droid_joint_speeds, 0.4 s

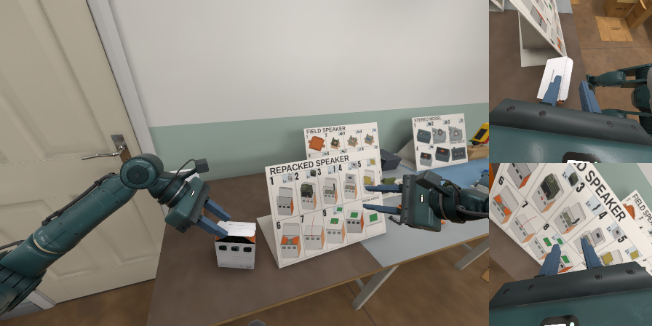R joints 126 93 -128 121 -84 33 -62, 471 -315 207, 69 47 -55, 71 -28 65, 40. L joints 46 44 -37 123 94 -80 154, 373 73 190, 0 -71 -70, -100 1 0, 35. Torso joints 362. Base. Camera 119 6 514, 86 5 -51, 6 -100 0

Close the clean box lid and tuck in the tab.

[0.00, 0.00, 0.00, 0.00, 0.00, 0.00, 0.00, 0.64, 0.04, -0.19, -0.14, -0.22, -0.06, -0.02, 0.00, 0.58, 0.000, 0.000, 0.000, 0.000]
